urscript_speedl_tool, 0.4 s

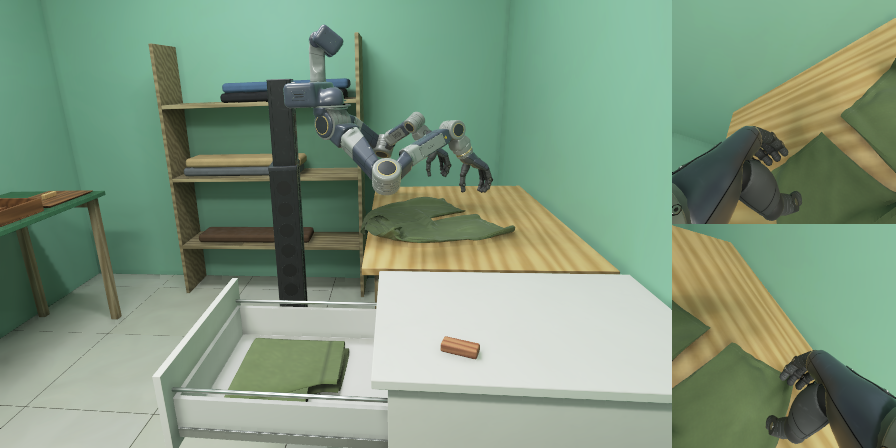R 477 385 1583, -7 100 -2, 96 7 27, 52, tips 15 13 124, 21 81 125, 4 80 125, -12 81 122, -27 83 109. L 412 384 1868, -7 100 -1, -98 -7 -19, 52, tips 15 -13 124, 21 -81 125, 4 -80 125, -12 -81 122, -28 -83 109. Base. Camera 747, -1 30 95, 100 4 0

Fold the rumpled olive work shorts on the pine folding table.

speedl(in_tool([0.002, 0.000, -0.001, 0.00, 0.00, 0.00]), a=5) # right
rq_move(115) # right
set_thumb([0.000, 0.000, 0.000]) # right
set_index([0.000, 0.000, 0.000]) # right
set_middle([0.000, 0.000, 0.000]) # right
set_ring([0.000, 0.000, 0.000]) # right
set_little([0.000, 0.000, 0.000]) # right
speedl(in_tool([-0.002, 0.000, 0.000, 0.00, 0.00, 0.00]), a=5) # left
rq_move(116) # left
set_thumb([0.000, 0.000, 0.000]) # left
set_index([0.000, 0.000, 0.000]) # left
set_middle([0.000, 0.000, 0.000]) # left
set_ring([0.000, 0.000, 0.000]) # left
set_little([0.000, 0.000, 0.000]) # left
set_base([0.115, 0.034, 0.101])
